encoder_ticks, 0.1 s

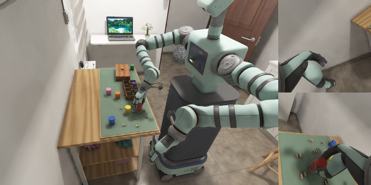R joints 78 29 -86 107 57 -80 101, 431 54 73, 0 0 -100, 88 48 0, 32, tips 13 17 104, 20 61 105, 6 61 105. L joints 46 102 -60 121 65 -61 99, 442 438 146, 0 -1 -100, -90 -43 0, 50, tips 12 -8 104, 20 -70 105, 5 -70 105. Torso joints 251. Base. Camera 617 729 695, -20 -77 -60, -98 21 6
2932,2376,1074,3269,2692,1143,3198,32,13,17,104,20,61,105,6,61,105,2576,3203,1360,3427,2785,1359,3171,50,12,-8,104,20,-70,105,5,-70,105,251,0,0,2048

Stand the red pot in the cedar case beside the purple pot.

2960,2436,1095,3344,2745,1090,3246,17,13,24,103,19,58,105,6,57,104,2576,3204,1360,3429,2785,1358,3173,51,12,-8,104,20,-71,105,5,-71,105,251,0,0,2048
